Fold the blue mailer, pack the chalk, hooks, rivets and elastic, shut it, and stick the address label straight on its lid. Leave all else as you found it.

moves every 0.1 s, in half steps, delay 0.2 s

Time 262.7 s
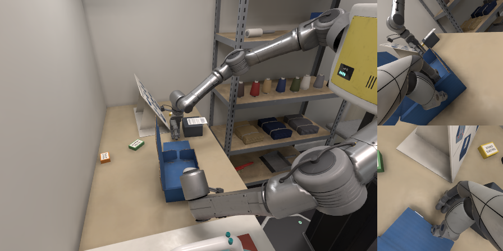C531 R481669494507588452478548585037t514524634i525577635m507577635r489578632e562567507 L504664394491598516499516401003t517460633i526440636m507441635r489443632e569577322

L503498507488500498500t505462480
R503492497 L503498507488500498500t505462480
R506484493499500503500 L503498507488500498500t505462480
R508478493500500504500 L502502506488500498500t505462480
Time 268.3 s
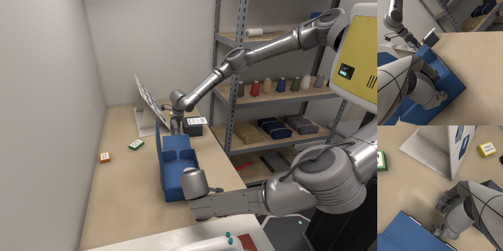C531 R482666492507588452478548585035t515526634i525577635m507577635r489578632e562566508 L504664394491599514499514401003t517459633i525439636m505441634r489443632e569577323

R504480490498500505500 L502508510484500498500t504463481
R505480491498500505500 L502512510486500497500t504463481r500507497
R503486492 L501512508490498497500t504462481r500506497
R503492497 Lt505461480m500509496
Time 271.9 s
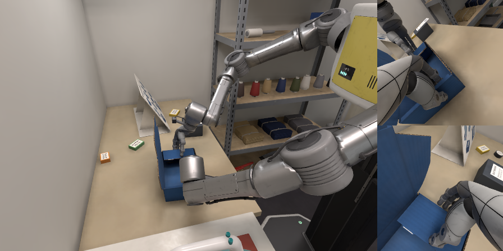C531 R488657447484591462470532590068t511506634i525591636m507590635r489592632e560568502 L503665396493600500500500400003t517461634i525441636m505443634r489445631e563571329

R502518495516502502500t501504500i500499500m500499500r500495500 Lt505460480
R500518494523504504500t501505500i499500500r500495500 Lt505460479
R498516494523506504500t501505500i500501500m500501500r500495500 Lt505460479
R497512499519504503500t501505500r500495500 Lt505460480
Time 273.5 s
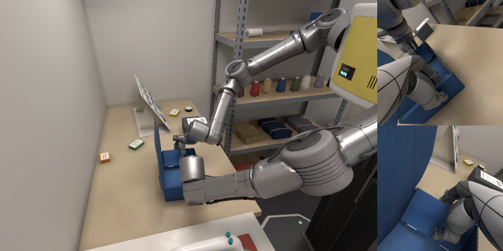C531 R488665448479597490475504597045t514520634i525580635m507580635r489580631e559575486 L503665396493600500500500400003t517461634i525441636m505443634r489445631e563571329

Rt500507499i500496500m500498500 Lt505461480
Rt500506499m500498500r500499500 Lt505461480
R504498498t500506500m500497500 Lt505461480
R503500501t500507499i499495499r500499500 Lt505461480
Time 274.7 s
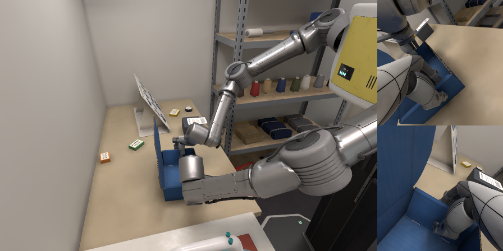C531 R487667451478597495476499597024t516532633i525571634m507571634r489575631e559577484 L503664396493600500500500400003t517461634i525441636m505443634r489445631e563571328

R503496503498500501500t499514496i500493499m500496500r500497499 Lt505461480
R505492502492498501500t499516495i500492498m499496499 Lt505461480
R505490502491498499500t499518495i499491498m499496499 Lt505461480
R505492502488498496500t499518494i499490497m500495498 Lt505461480
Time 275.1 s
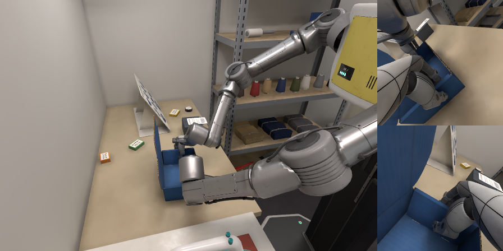C531 R487667451478597496476499597019t516533633i525569635m507568634r489573630e559577484 L503664396493600500500500400003t517461634i525441636m505443634r489445631e563571329

R503494503481496497500t499519494i499489497m500494499r500499500 Lt505461480
R502496504477494496500t499520493i499487496m500493498 Lt505461480
R500496504475494497500t499521493r500499500 Lt505461480
R500498506475494497500t499523492i498486495m500492497r500499500e505488534 Lt505461480
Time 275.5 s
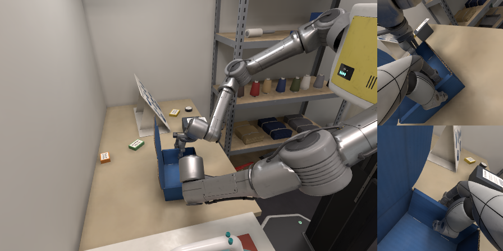C531 R488666451480597484474510596017t516535633i525568635m506567635r489571630e560575490 L503664396493600500500500400003t517461634i525441636m505443634r489445631e563571328

R502498506477494496500t499524491r500498500 Lt505461480
R502498504477494496500t499526490i498486495 Lt505461480
R502498504477494496500t499527489r500498500 Lt505461480
R502496504481494497500t499528488i499485495m499492497r500498500 Lt505461480
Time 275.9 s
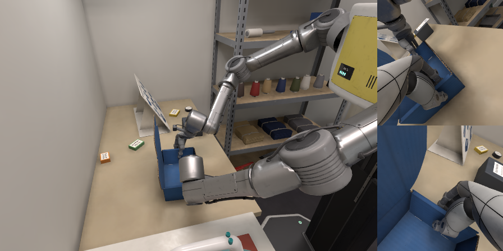C531 R487666452483593467471527592017t516534634i524567634m507566634r489570630e562573499 L503664396493600500500500400003t517461634i525441636m505443634r489445631e563571328

R503496501488496498500t499530488m499491497r500498500 Lt505461480
Rt499531487r500498500 Lt505461480
Rt499532486i498485495r500498500 Lt505461480
Rt499533486i498484495m500490497r500497500 Lt505461480
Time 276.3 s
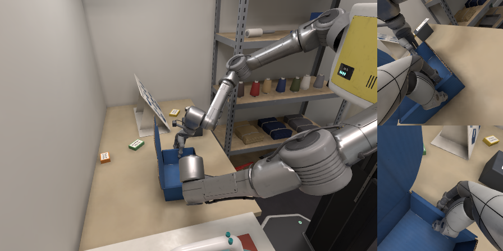C531 R487666452486589457469537588017t516533634i525566634m506566634r489567630e564573504 L503664396493600500500500400003t517461634i525441636m505443634r489445631e563571328

R503498501494498500500t499534485i498484494m500490496 Lt505461480
R503498503487496499500t499535484i498483494r500497499 Lt505461480
R502498504481494497500t499536484m500489496r500497499 Lt505461480
R500498504477492496500t499537483 Lt505461480
R500496504481494497500t499537482i497482493 Lt505461480
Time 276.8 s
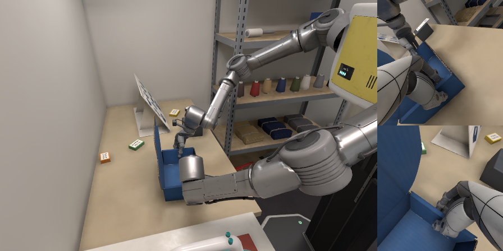C531 R487666452486587454469541586017t516533634i525566634m506566634r489564630e565573505 L503664396493600500500500400003t517461634i525441636m505443634r489445631e563571328

Rt499537482i497481492m499487495r500498500 Lt505461480
Rt498537482 Lt505461480
Rt498536482 Lt505461480
Rt498536483r500497499 Lt505461480
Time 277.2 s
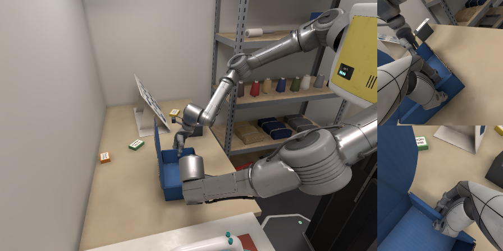C531 R487666453489583446468549581015t516535634i525566635m507567634r489562630e566572508 L503664396493600500500500400003t517461634i525441636m505443634r489445631e563570328

R506496498500498500500t496529487i498485495m500490496r500498500 Lt505461480
R505496496513502501500t494524490i498489496m500491497r500499500 Lt505461480
R504496494523504504500t493520492i498491497m500492497e483500468 Lt505461480
R503498492528504504500t492516494i498492498 Lt505461480
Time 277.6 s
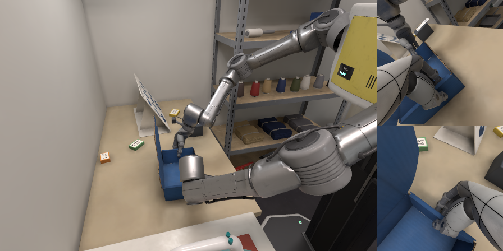C531 R487666453488584448467546582015t516536633i525566635m507567634r489562630e566573507 L503664396493600500500500400003t517461634i525441636m505443634r489445631e563570328

R503504492529506503500t493512496i499494498m499495498 Lt505461480
R503506492530508505500t494508498i500495499m499497499r500499500 Lt505461480
R503510492531508507500t494509497 Lt505461480
R505514491533506506500t494511497i499494499m500496499 Lt505461480
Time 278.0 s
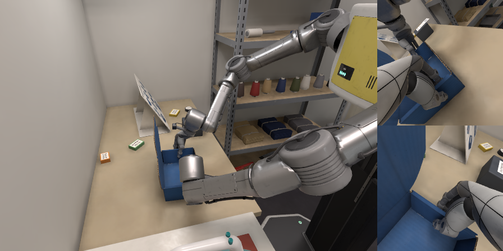C531 R487667452484593467470527592013t516537633i525566635m507565634r489562630e562573499 L503664396493600500500500400003t517461634i525440636m505443634r489445631e563571328

R505518491532508504500t494512496 Lt505461480
R505524491532508504500t494511496r500498499e494524412 Lt505461480
R505522491526506505500t494511497i500495498m500497499 Lt505461480
R505516496t494511497 Lt505461480
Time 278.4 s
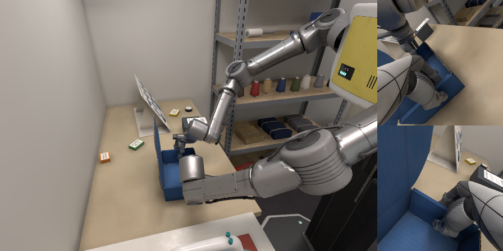C531 R487668452478597491475503597013t516536633i525566635m507564634r489562631e560577487 L503664396493600500500500400003t517461634i525440636m505443634r489445631e563571329

Rt494510497 Lt505461480
R504514500501500497500t494510497r500497499 Lt505461480
Rt494510498 Lt505461480
R504512500t494510498 Lt505461480
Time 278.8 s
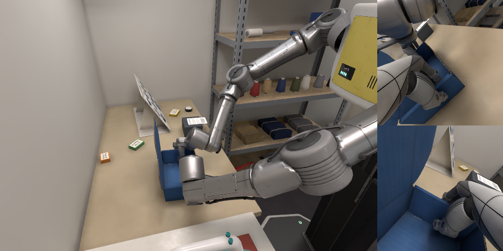C531 R487669451476597503477492597014t516536633i525567635m507565634r489564631e560579479 L503664396493600500500500400003t517461634i525440636m505443634r489445631e563571329

R505508502496500500500t495520493i498489496m500493497r500496498 Lt505461480
R503500503488498498500t497533485i497482493m499489495r500494498 Lt505461480m501510495
R504496505483496496500t498535483i497480492m499488495 Lt505461480
R502496506479496496500t496530486i498482493m499490496 Lt505461480
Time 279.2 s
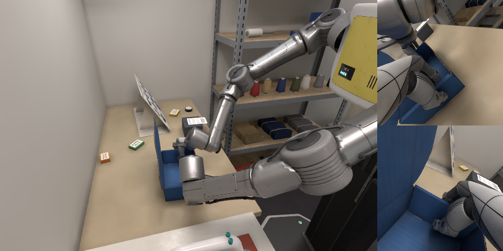C531 R487669451477597503477492597014t516536633i525567635m507565634r489564631e560578479 L503664396493600500500500400003t517461634i525440636m505443634r489445631e563571329

R502494506477496496500t495525488i498483493m500490496r500494498 Lt505461480
R502494506477494496500t494524489 Lt505461480
R502496506477494496500t492517492i498489496m500493497r500496498 Lt505461480
R502498506477494496500t492518492m499495498r500497499 Lt505461480
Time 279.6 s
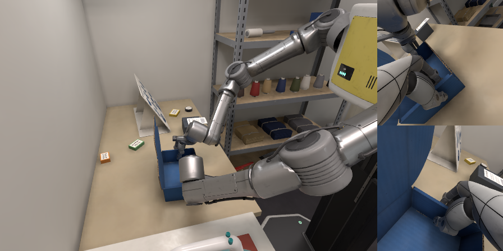C531 R487669452479597487474507596004t517542632i525563634m506562633r489560630e560577488 L503664396493600500500500400003t517461634i525441636m508443634r489445631e563571328

R502498504484496498500t492519492i499490497 Lt505461480
R501496502493498499500t492521491i499488497m500493498e498492505 Lt505461480
Rt492522491i499489497 Lt505461480
Rt491523490 Lt505461480
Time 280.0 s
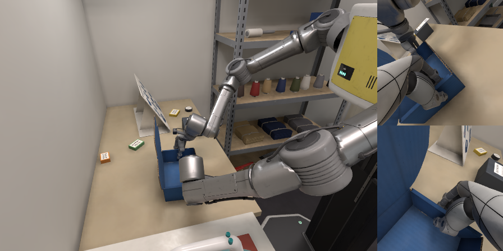C531 R487669453482594472471522593005t517540633i524562634m506561633r489558629e562576496 L503664396493600499500499400003t517461634i525441636m508443634r489445631e563571328

Rt492527488i498488495m499492497r500498499 Lt505461480
R503498497504502500500t493532484i497484493m499491496r500497499 Lt505461480
R504500494514504503500t494534483m499490495 Lt506461480m498510494
R503502492521504504500t494535483i498483493m499489495r500497499 Lt506461480
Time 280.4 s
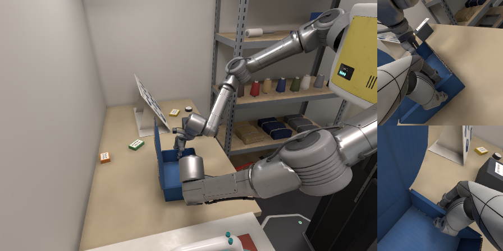C531 R487669453483594472471523593005t517540633i525561634m507560634r489558629e562575497 L503664396493600500500500400003t517461634i525441636m508443634r489445631e563571328

R503504492523504504500t493534483r500496498 Lt506461480
R503508492523506504500t493534483 Lt506461480m499510495
R503510492523506504500t493533483 Lt506461480
R503514492525506503500t493533484 Lt506461480
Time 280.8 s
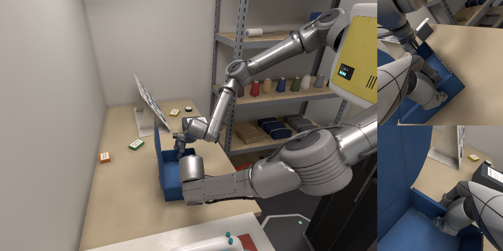C531 R487669452480597485473509596004t517541633i525561634m506560634r489558629e561576490 L503664396493600499500499400003t517461634i525441636m506443634r489445631e563571328

R503516492525506503500t493532484 Lt506461480
R504516494519504503500t504535482i496480491m500490496r500498500 Lt506461480
Rt504535482r500498500 Lt506461480
Rt504534482 Lt506461480
